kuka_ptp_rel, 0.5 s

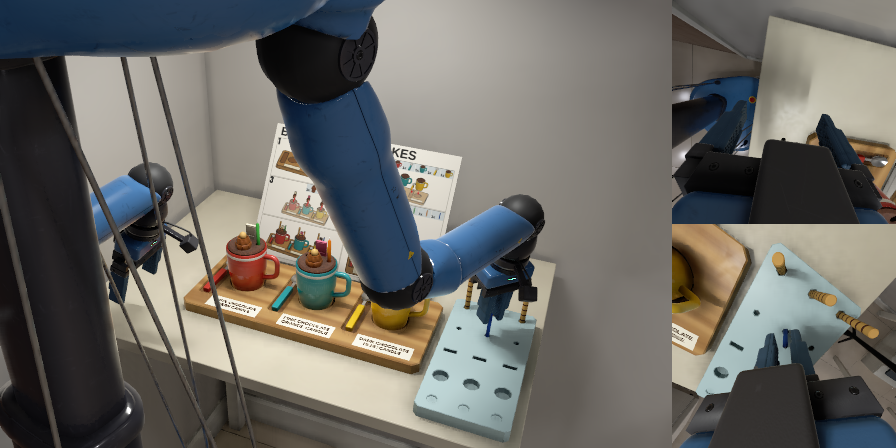R joints 11 18 71 7 -87 -68, 556 -277 77, 8 12 -99, 84 -54 0, 20. L joints 6 -33 124 -16 -94 97, 217 293 102, -7 27 -96, 97 24 0, 94. Torso joints 845. Base. Camera -432 -582 843, 72 47 -51, 56 -83 3

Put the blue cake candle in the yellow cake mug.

R: PTP_REL {A1 0.00, A2 0.30, A3 -1.47, A4 0.01, A5 1.11, A6 -0.16}
R: GRIP(6.7)
L: PTP_REL {A1 -0.09, A2 0.05, A3 -0.02, A4 -0.01, A5 -0.06, A6 0.07}
